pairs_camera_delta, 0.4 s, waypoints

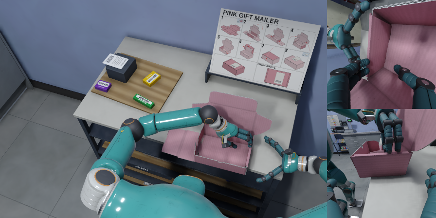R 397 203 1358, -88 -5 48, 34 -77 54, 126, tips 0 -99 128, 12 97 132, -12 98 132. L 324 145 1373, 66 53 53, -73 27 63, 53, tips 0 36 145, 12 -34 147, -12 -35 146. Base. Camera 2129, -8 -60 -80

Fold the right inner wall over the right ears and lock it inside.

R: position x=-51 y=-14 z=+19 rotation rx=-0.1 ry=+0.1 rz=-0.1 thumb thumb_x=+0 thumb_y=+14 thumb_z=+12 index index_x=+0 index_y=-16 index_z=+11 middle middle_x=+0 middle_y=-14 middle_z=+9 | L: position x=-2 y=+9 z=+13 rotation rx=-0.3 ry=-2.6 rz=+1.1 grip=-15 thumb thumb_x=+0 thumb_y=+0 thumb_z=+0 index index_x=+0 index_y=+6 index_z=+0 middle middle_x=+0 middle_y=+22 middle_z=-4 | base forward=+0 left=+0 turn_left=+0.0
